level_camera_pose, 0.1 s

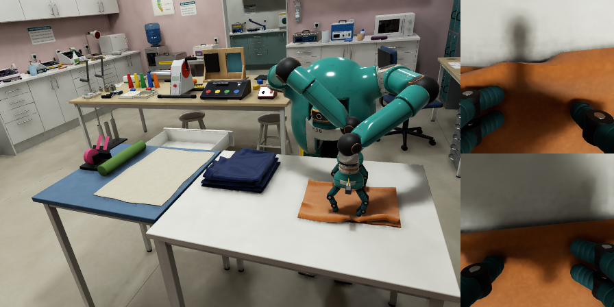R 390 649 1043, 4 100 0, 92 -3 -38, 56, tips 0 -37 146, 12 36 147, -12 36 147. L 329 647 884, 2 100 -2, -93 2 37, 56, tips 0 37 146, 12 -36 147, -12 -36 147. Base. Camera 1476, -4 41 91, 99 10 0
R597662511504600500592497462056t500500500i500500500m500500500 L582662471502600498407502537056t500500500i500500500m500500500 B500500500

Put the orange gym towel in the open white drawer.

R597663511504600500592497461056 L582662471502600498407502537055
